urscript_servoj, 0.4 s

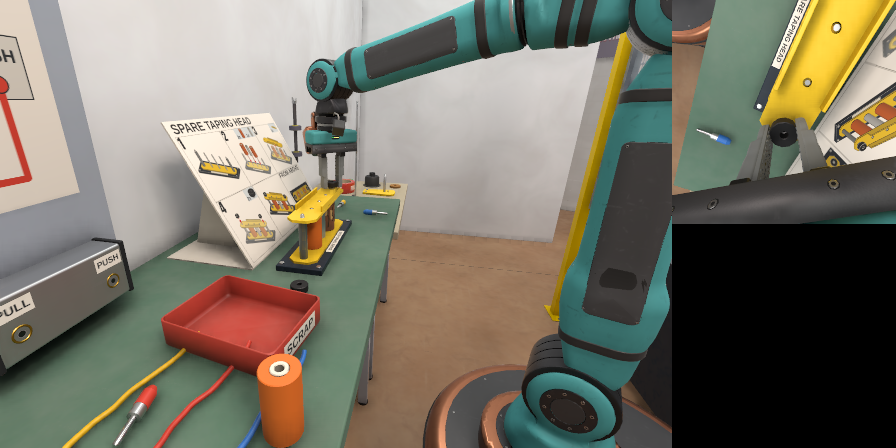R joints 25 -5 108 0 77 29, 553 -224 115, 0 0 -100, 80 59 0, 27. Camera 377 552 303, 19 -92 -35, -98 -21 0
servoj([0.4280, -0.0870, 1.8778, 0.0013, 1.3501, 0.5063])
rq_move(193)

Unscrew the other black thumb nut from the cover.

servoj([0.4271, -0.0887, 1.8778, -0.0011, 1.3522, -0.5096])
rq_move(255)
